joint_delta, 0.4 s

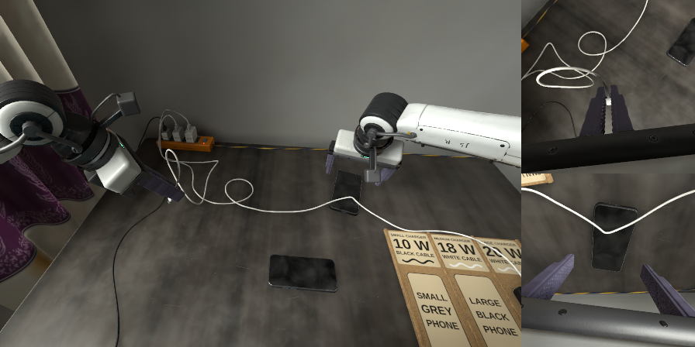R joints 89 31 -101 81 -113 70 -107, 633 -200 78, 40 -12 -91, 28 96 -1, 116. L joints 53 62 -45 121 -102 80 6, 467 212 152, 33 -33 -88, -70 -71 0, 10. Torso joints 303. Base. Head 5 44. Camera 152 7 526, 72 6 -69, 9 -100 0

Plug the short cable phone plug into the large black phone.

R475493492479482472505500 L499500500500500500500490 B500500500 E500499
